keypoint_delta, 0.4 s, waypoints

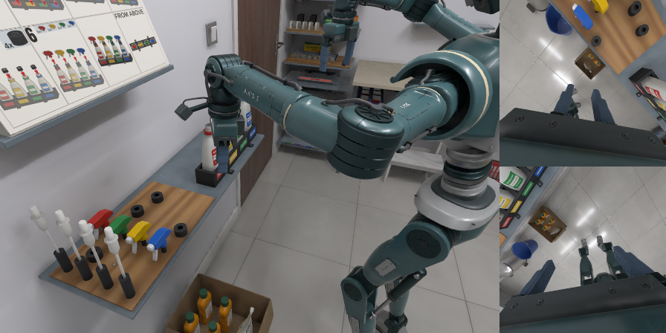R 276 256 958, 0 100 0, 79 0 62, 110. L -63 376 566, -7 100 -3, -19 2 98, 34. Base. Camera 611, 0 56 83, 100 -1 0

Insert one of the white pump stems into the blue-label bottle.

R500500500 L445520380409470506389470504 B500500500
